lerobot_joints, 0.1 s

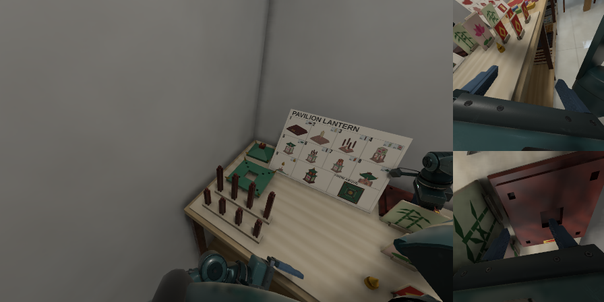R joints 67 83 -102 48 97 -66 -73, 256 -757 68, -19 -17 -97, 65 -76 0, 75. L joints 13 7 -65 97 73 -59 77, 163 -194 58, -44 -81 -39, -60 58 -55, 110. Torso joints 429. Base. Camera 113 -22 590, 76 -20 -62, -26 -97 0
{"right_j1.pos": 67.3, "right_j2.pos": 83.1, "right_j3.pos": -102.1, "right_j4.pos": 48.3, "right_j5.pos": 96.8, "right_j6.pos": -66.2, "right_j7.pos": -73.5, "right_grip.pos": 68, "left_j1.pos": 13.0, "left_j2.pos": 6.7, "left_j3.pos": -65.2, "left_j4.pos": 97.3, "left_j5.pos": 72.9, "left_j6.pos": -58.7, "left_j7.pos": 77.2, "left_grip.pos": 100, "t1.pos": 429.4, "forward.pos": 0.0, "left.pos": 0.0, "turn_left.pos": 0.0}

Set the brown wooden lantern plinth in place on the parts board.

{"right_j1.pos": 66.1, "right_j2.pos": 82.3, "right_j3.pos": -102.3, "right_j4.pos": 47.4, "right_j5.pos": 97.9, "right_j6.pos": -65.2, "right_j7.pos": -73.8, "right_grip.pos": 62, "left_j1.pos": 13.0, "left_j2.pos": 6.7, "left_j3.pos": -65.2, "left_j4.pos": 97.3, "left_j5.pos": 72.9, "left_j6.pos": -58.7, "left_j7.pos": 77.2, "left_grip.pos": 100, "t1.pos": 429.3, "forward.pos": -0.2, "left.pos": 0.0, "turn_left.pos": 0.0}
